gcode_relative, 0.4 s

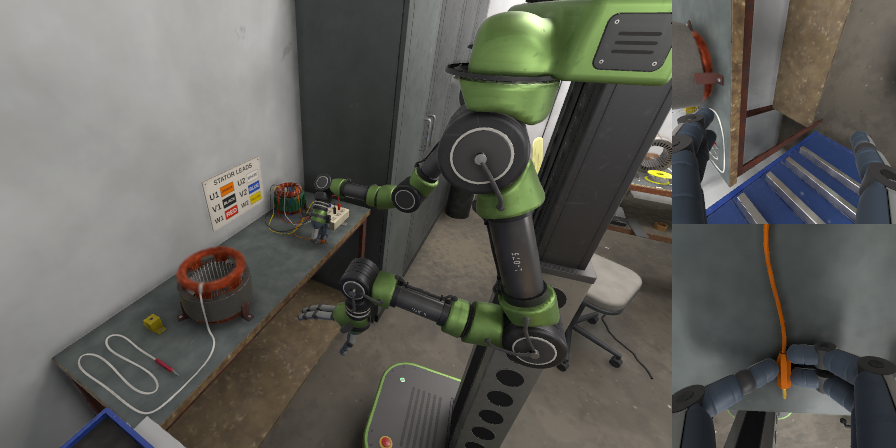R 578 -237 800, 0 2 -100, 1 -100 -2, 8, tips 0 -13 129, 12 11 131, -12 12 131. L 350 221 869, 64 0 -77, -77 0 -64, 126, tips 0 75 145, 12 -74 147, -12 -74 147. Base. Camera 101 746 1578, 32 -78 -53, -92 -38 0

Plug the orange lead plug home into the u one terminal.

T1 G91 G1 X0.0 Y0.0 Z0.0 A0.0 B0.0 C0.0 S0.0
T1 M100 (thumb) 0.0 9.5 -6.3
T1 M100 (index) 0.0 -1.7 -3.3
T1 M100 (middle) 0.0 -6.7 -3.6
